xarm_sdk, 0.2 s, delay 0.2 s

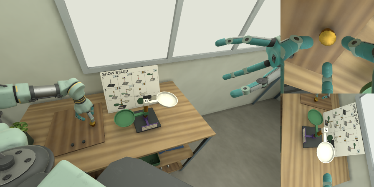R 465 -72 1352, -9 84 -54, 95 24 20, 142, tips 0 -82 147, 71 41 147, -71 41 147. L 343 500 945, 0 0 -100, 97 23 0, 49, tips 0 33 146, 28 -16 147, -28 -16 146. Base. Head 25 42. Camera 102 37 1520, 67 31 -67, 42 -91 0
right.set_servo_cartesian([464.9, -72.2, 1352.4, 159.8, -54.8, 120.6])
right.set_gripper_position(850)
right.move_thumb(0.0, -81.8, 146.7)
right.move_index(70.7, 40.8, 146.7)
right.move_middle(-70.7, 40.8, 146.7)
left.set_servo_cartesian([343.3, 500.2, 944.5, 179.9, 0.0, 103.1])
left.set_gripper_position(292)
left.move_thumb(0.0, 32.9, 146.4)
left.move_index(28.1, -16.1, 146.7)
left.move_middle(-27.7, -15.9, 146.4)
base.move(0.0, 0.0, 0.0)
head.move(25.0, 41.9)

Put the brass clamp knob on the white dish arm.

right.set_servo_cartesian([464.6, -72.4, 1352.5, 159.8, -54.8, 120.6])
left.set_servo_cartesian([344.3, 498.2, 938.7, 179.8, 0.0, 103.1])
left.set_gripper_position(290)
left.move_thumb(0.0, 33.0, 146.9)
left.move_index(27.7, -16.5, 146.7)
left.move_middle(-27.6, -16.2, 147.1)
base.move(0.0, -0.2, 0.0)
head.move(25.2, 41.9)
